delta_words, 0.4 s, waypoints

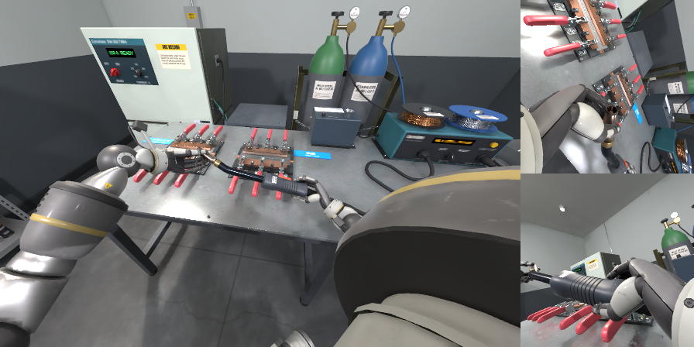R 117 411 409, -93 20 30, 12 -61 78, 34, tips 12 15 104, 17 63 105, 2 60 105, -11 57 102, -24 58 92. L -169 290 435, 93 7 37, 31 -69 -65, 14, tips 15 -25 104, 20 -51 105, 3 -52 106, -10 -46 101, -23 -48 92. Head -36 40. Camera 541, 0 64 77, 100 0 0

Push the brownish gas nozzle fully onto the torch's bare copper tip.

R left 2 up 3 ccw 1 tipleft 1 close 15t508545479i501476492m501488496r500498499l500500500 L right 12 down 6 near 8 cw 1 tipleft 1 close 14t499470487i496518492m501512494r501502500l500500500
